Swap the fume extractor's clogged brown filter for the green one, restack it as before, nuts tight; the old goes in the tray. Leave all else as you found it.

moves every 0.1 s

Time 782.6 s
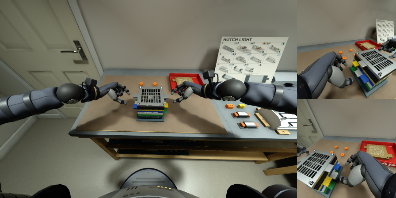C547 R535592338432573494495503600026t515519625i515575626m507544574r490540566l479539559e633544269 L475593337567574495482510402026t515482625i515425625m506456575r490460566l478461559e371557272 E500548

R490499526502484490500t500502499i500497499 L505502518501512509500t500497500i500503500
R488499527503484490500t500506499i500493499m500500499r500500499l500500499 L507502518502512509500t500495499m500500499
R487499527503484491500t500501500i500499500m499500500r499500500l500499500 L508504518502512510500t500498500m500500499
R487500526503484491500t500504500i500497500r500500499l500500499 L509505518502512510500t500497500i500502500
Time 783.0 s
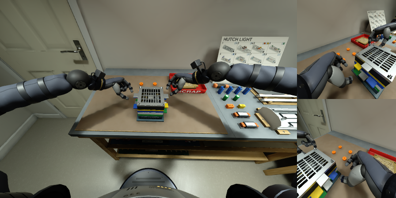C547 R532592348445582483474502596020t515522624i515571625m507544574r490540566l479539559e624539284 L477594343556582486465508407022t515478624i515427625m506457574r490460566l478461559e377554282 E500548

R488501526504484491500t500499500i500501500m500500501r500500501l500500501 L510505519503512509500t501493499i501506499m500500498r500500498l501500498
R488501526505484492500 L510505519504512509500t500498500i500502500m500500501r499500500l501500500
R487500525506484492500e474502526 L510505519504512509500t500503500i500498500r500500501l500500501e520496524
R487501525506484492500e472501525 L511505518504512509500i499497501
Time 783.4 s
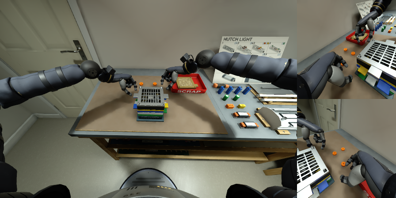C547 R526593361463590476449502586021t515522624i515572625m506544574r490540567l479539560e613540296 L481597353538590481445506417018t515476624i515429625m506457574r490460566l479461559e385553293 E500548

R487502526506484492500 L510505518505512508500
R488504525507485493500 L510505518505512508500
R488505525508485493500 L509506518506512508500
R489507524508484494500 L509505516506512508500
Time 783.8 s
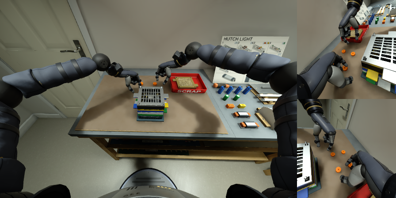C547 R522594372479595478430501571021t515521624i515572625m506544574r490540567l479539560e601543306 L485600361523596482430504429022t515479624i515427626m506457574r490460566l478461560e395553302 E500548

R489510523508484494500 L509506514506512507500
R490512521508485494500 L508506513507512507500
R490512518509485495500 L507506512507512507500
R492512515509484496500 L506505510507512506500
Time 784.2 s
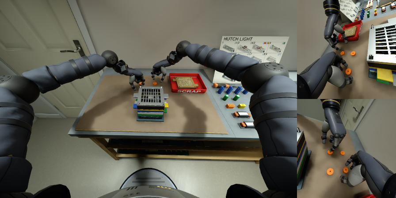C547 R518599382492599486415500552021t515521624i515572625m506544574r490540567l479539560e588549313 L488602367510599488417501444022t515479624i515427626m506457574r490460566l479461560e403554308 E500548

R494513512509484496500 L505506508508512506500
R495512509509485497500e485505504 L504507506508512505500e508499506
R496511506508487497500e489505503 L503506504507511504500
R498509504505492498500e493507502 L502505502504506503500
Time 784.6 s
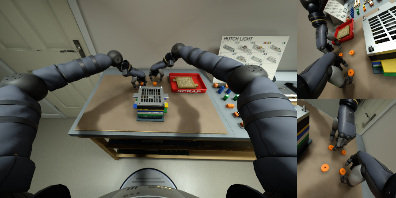C547 R516604387499600498405500532021t515521624i515572625m506544574r490540567l479539560e580552316 L490605370501600499409500459022t515479624i515427626m506457574r490460566l479461560e408554310 E500548

R499508502e498505501 L501505501e502499502
Le500503500
L500501500
hold
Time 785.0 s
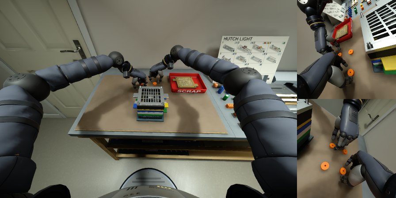C547 R515606387500600499404500529021t515521624i515572625m506544574r490540567l479539560e579554316 L490607371500600500408500461022t515479624i515427626m506457574r490460566l479461560e408555311 E500548

hold
hold
hold
R499506502 L500506500
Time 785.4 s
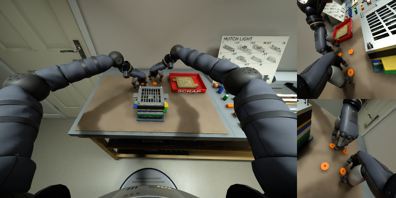C547 R515606388500600499404500529021t515521624i515572625m506544574r490540567l479539560e579554316 L490607371500600500408500461022t515479624i515427626m506457574r490460566l479461560e408555311 E500548

R498512503 L500512500
R499514502 L500513501
R500512501 L500511501
R500507500 L501507500
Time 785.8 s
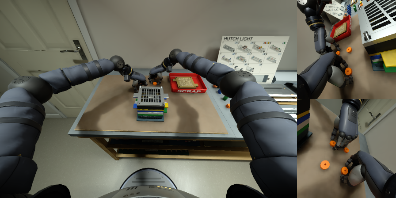C547 R515612388500600499404500529021t515521624i515572625m506544574r490540567l479539560e578557316 L490612371500600500408500461022t515479624i515427626m506457574r490460566l479461560e408557311 E500548

hold
hold
Rt500503500i500497500 Lt500496500i500505500
Rt500511500i500489500 Lt500488500i501512500
Rt500503500i500497500m500500499r500500499l500500499 Lt500495500i501505499m500500499r500500499l500500499
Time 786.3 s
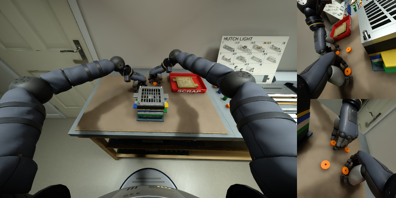C547 R515612388500600499404500529016t515525624i515568625m506544574r490540567l479539560e578557317 L490612371500600500408500461015t515474624i515433626m506457574r490460566l479461560e409558311 E500548

Rt500501500i500498500m499500500 Lt500491498i501509497m500500497r500500497l500500497
Rt499500500i500498500 Lt501489497i502511496l501500497
Rt500506499i500493499m500500499r500500499 Lm500500497r500500497
Rt501510498i501489497m501500497r500500497l500500497 Li501510498m500500497r500500497l501499497
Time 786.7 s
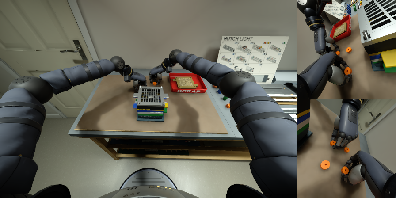C547 R515612388500600499404500529011t515528624i515564625m506544574r490540566l479539559e578557317 L490612371500600500408500461010t515471624i516436625m507456571r490460563l479461557e409558311 E500548

Rt501511498i501489497l501500497 Lm500500497r500500497
Rt501511497i502489497m500500497r500500497 Lm500500497r500500497l500500498
Rm500500497r500500497l501501498 Lm500500497r500500497l500500498
Rm500500497l500500498
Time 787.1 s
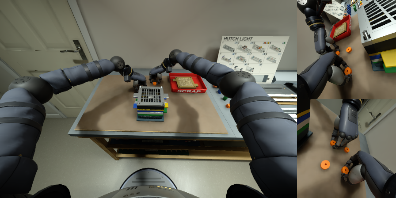C547 R515612388500600499404500529009t515529624i516563625m507544570r490540562l479539556e578557317 L490612371500600500408500461010t515471624i516437625m507456568r490460560l479460554e409558311 E500548

Rm500500497r500500497l500500498 Lm500500497r500499498l500499498
Rm500500497l500500498
R500498500m500500497r500501497l500501498 L500498499
R500492500500503500500 L500494499m500499498r499499499l500499499
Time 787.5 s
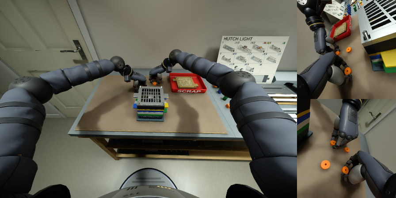C547 R515612388500600499404500529009t515529624i516563625m507544566r490540559l479540553e578557317 L490612371500600500408500461010t515471624i515437625m507456565r491459558l479459552e409558311 E500548

R500484500500505500500m500500497l500501498e507486499 L500488500500499500500
R501475499501506500500r500501499e508479498 L500481500500498500500
R500466500501506500500 L500476499r500499499
R500458500500506500500 L500470499500498500500e500484500
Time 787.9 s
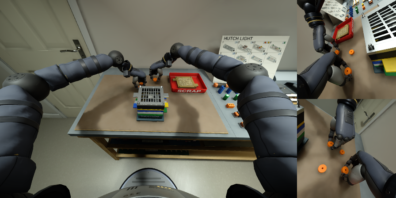C547 R515601388500600500407500537009t515529624i516563625m507544563r490541557l478541551e580549316 L490604371500600500409500459010t515471624i515437625m507455563r490458557l478458551e408554311 E500548

R500451499500506500500m500501499r499501499l500501500 L500463500e501479500
R501450495500506500500 L500460499500499500500e501479499
R501452489499505500500 L501459498500498500500
R503461476499505500500 L501459495
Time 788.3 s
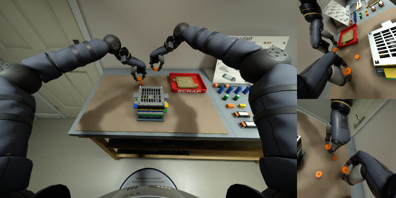C547 R515580386500600500411500545010t515529624i516563625m507545562r490542556l478542551e583537313 L490587371500600500410500456010t515471624i515437625m507455563r490458556l478458551e408545310 E500548

R504472462500506500500 L502461489500499500500
R506485453500506500500e538478477 L503468478500498500500
R507494450500506500500e535481476 L505478468500498500500
R506499449500506500500e532484475 L504489464500498500500
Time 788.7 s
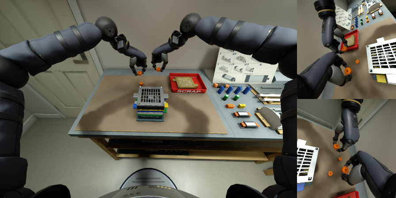C547 R517573367500600500416500554010t515529624i516563625m507545562r490542556l478542551e598528304 L491574362500600500411500454010t515471624i515437625m507455563r490458556l478458551e405538307 E500548

R504501451499505500500e527486476 L504497464
R504501456499505500500 L504502469499498500500
R504503463499506500500 L504505475
R503508476499506500500 L503508485500499500500
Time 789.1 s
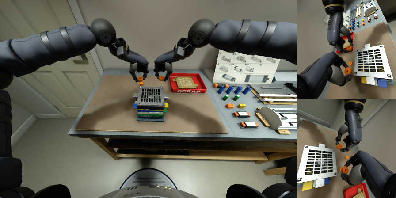C547 R519573348499600500421499561010t515529624i516563625m507545562r490542556l478542551e608523294 L493574348500600500412500452010t515471624i515437625m507455563r490458556l478458551e400536304 E500548

R501512489499505500500 L501510493500499500500e496499497
R500508497 L500507498
hold
hold
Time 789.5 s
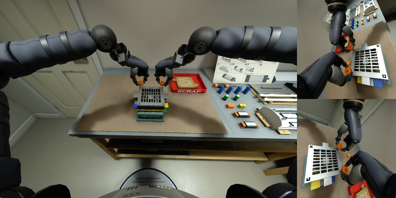C547 R520577345499600500424500565010t515529624i516563625m507545562r490542556l478542551e609523293 L493577346500600500413500451010t515471624i515437625m507455563r490458556l478458551e399536303 E500548

R500500499
L500500500
hold
hold
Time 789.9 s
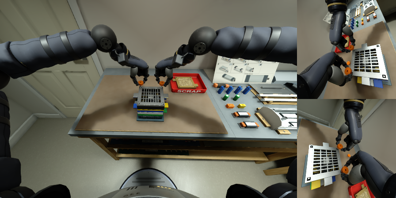C547 R519577345499600500424500564010t515529624i516563625m507545562r490542556l478542551e609523293 L493577346500600500413500451010t515471624i515437625m507455563r490458556l478458551e399536303 E500548

hold
R500502500 L499502499500499500500
R500503499 L499504500
R499504499 L499504500
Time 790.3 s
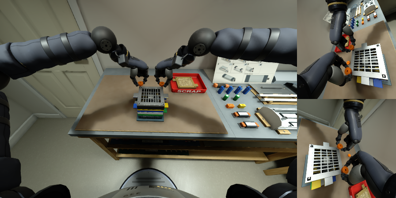C547 R519578345499600500423500564010t515529624i516563625m507545562r490542556l478542551e609523293 L493578346500600500413500450010t515471624i515437625m507455563r490458556l478458551e399536303 E500548

R500503500 L500503500
R500502500 L500502500
R500502500 L500502500
R500502500 L500502500t502489497i501509497r500499499
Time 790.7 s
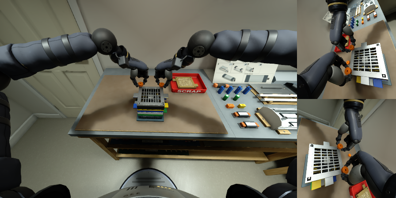C547 R519579345499600500424500564010t515529624i516563625m507545562r490542556l478542551e609524294 L493579346500600500413500450010t515471624i515437625m507455563r490458556l478458551e399537303 E500548

R500502500 L500503500
hold
hold
R500500500500501500500
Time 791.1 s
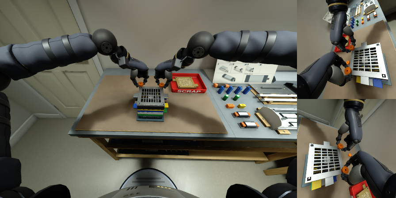C547 R519579345499600500424500565010t515529624i516563625m507545562r490542556l478542551e609524294 L493579346500600500413500450010t516470624i515436625m507455563r490457556l478458551e399537303 E500548

hold
R500500500
hold
R500502500 L500503500
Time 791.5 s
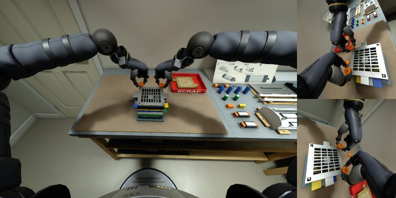C547 R519579345499600500424500565010t515529624i516563625m507545562r490542556l478542551e609524294 L493579346500600500413500450010t516470624i515436625m507455563r490457556l478458551e399537303 E500548

R500503500t501507499i501492498 L500505500t501493498i501507498
Rt500503499i500497499 Lt500498500i500502500
Rt500499500i500501500 L500504500t500501500i500499500
R500500501t500498500i500502500 Lt500502500i500498500
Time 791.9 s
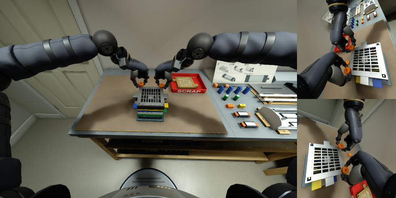C547 R519580345499600500424500565012t515528624i516565625m507545562r490542556l478542551e609524294 L493580346500600500413500450012t516472624i515434625m507455563r490457556l478458551e399537303 E500548

Rt500497500i500503500 Lt500503500i500497500
Rt500496500i500504500 L500500500t500504500i500496500
Rt500495500i500506500m500499505r500499502l501498502 Lt500505500i500496500m500501505r500502504l501502502
Rm500498507r500498506l500499503 Li500497500m500502507r500501504l501502506
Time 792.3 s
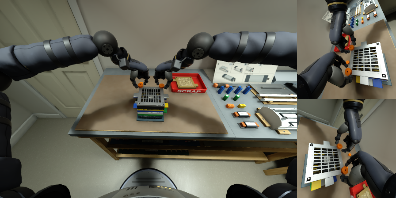C547 R519580345499600500424500565018t515524624i516569625m507545563r490542557l478541552e609524294 L493580346500600500413500450017t515475624i515430625m507456564r490458557l478459552e399538303 E500548

Rm500499508r500500505l501498506 Lt500503500i500498500m500501507r500502507l500501504
Rm499500506r500500503 Lm499500506l500501502
R500500500500497500500m499500505r500500502l500500503 L500500500500497500500i500499500r500500503l500500502
R500500500500482500500m500500503r500500502l500500502e505524507 L500500500500483500500m500500502r500500502
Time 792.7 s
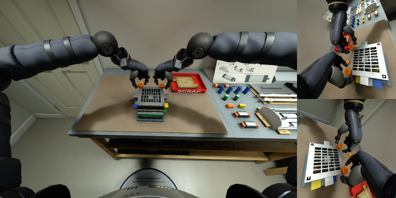C547 R519580345500600500421500561021t515522624i516572625m506543573r490541563l478540557e609524294 L493580346500600500416500446021t515478624i515428625m506457573r490459563l478461557e399537303 E500548

R500500500500467500500i499500500r500500502l500500502e504544515 L500500500500467500500m500500501r500500502l500500502
R502501501500459500500r500500502 L501500500500458501500r500500502l500500502e512486504
R502501501500454500500 L501500500500454500500m500499501
R499500500500451500500r500499501 L500500500500452500500r500500501
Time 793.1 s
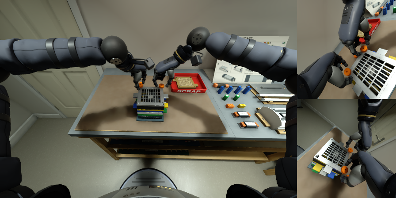C547 R519580345500600499400500501021t515522624i515572625m507543574r490541565l478539559e607540301 L493580346500600499465499406021t515478624i515428625m506457574r490459566l478461559e403531304 E500548

R498500500500450500500r500499501 L499499500500450500500l501500501
R500501500501448500500 L500499500500448500500e544481514
R501501500501447500500 L501499500500447501500e549479511
R500501500500447500500t500506500i500493500 L501500500500447501500t500495500i500506500e551482509
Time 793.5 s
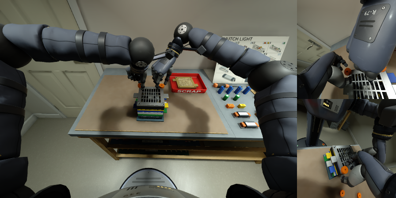C547 R519580345499600500429499430021t515522624i515572625m507543574r490540566l478539559e592546311 L493580346501600500541500409021t515478624i515428625m506456574r490460566l479461560e421523309 E500548

R499500499500448499500 L500500499500447501500t500490500i501511500e551482505
R499500500500456499500i501495499m500500499e460492510 L499500499500456501500t499492500i500508500
R500500500500476499500t500503500i500495500m500500501 L500499499500476500500t500497500i500503499m500500499r500500499l500500499
R500499500501493499500t500498500i500496500 Lt501494499i501506498m500500497r500500497l500500497
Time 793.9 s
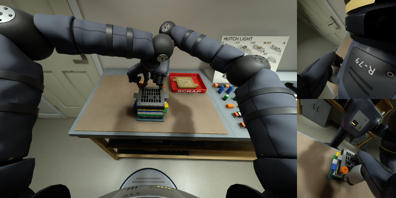C547 R519580345499600499472499404012t515527624i515566626m507543574r490540566l478539559e576544316 L493580346501600500581500441011t515472624i516435625m506456573r490460566l479461559e437519311 E500548

Rt500502499i500497499m499500500 L500500499t502491497i501509497
Rt500503499i501496498m500500497r500501498l501500498 Lm500500497r500500497l501500497
R501501500500509500500r500500497 L500500499500509500500t501491497i501511497m500500497r500500497
R501500500500530500500i501496499m500500497r500500497l501500497e527500493 L500500499499530500500t501491498m500500497r500500497l501499498e477495494
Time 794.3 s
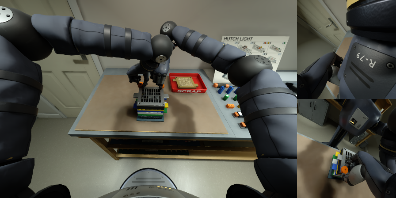C547 R519580345500600499461499408011t515528624i515565625m507543572r490540564l479539557e577544316 L493580346501600500573500432009t516470623i516436625m506456569r490460562l479460555e436519311 E500548

R501499500500547499500t501504500i501495499m500500497r500500497 L500499499500547500500t500491498m500500497r500500497l500500498
R501499499500554500500t501505499i500494499m500500497r500500497l500500498e550498481 L500499499500553500500i501509498m500500497r500500497l500500498
R500500500501556501500t501505499i500493498m500500497r500500497l500500498 L500500500500555500500
R500499501500556501500t502507498i501492498m500500497r500500497l500500498e546491474 L500500500500555500500m500500497r499499498l500499498e450517487
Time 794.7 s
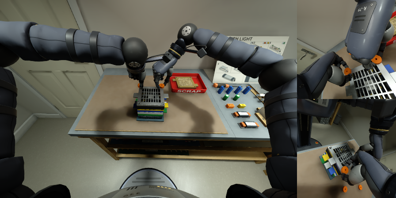C547 R519580345501600500407501464010t515529624i515564625m507543568r490540560l479540555e597543309 L493580346499600499502499400010t516471624i515436625m507456566r491460559l479460553e417521307 E500548

R500499501500554501500t502508498i501491498m500500497r500501497l500501498 L499500500500554499500
R500499500500551501500m500500497l500501498e529479475 L499500501500550499500
R500499500500547501500t501506499i500493498m500500497r500501498l500501498e520471477 L499500501500547499500m500499498r500499499l500499499
R500500500501543501500t501503500i500496499m500501498r500501499 L500500501500544499500
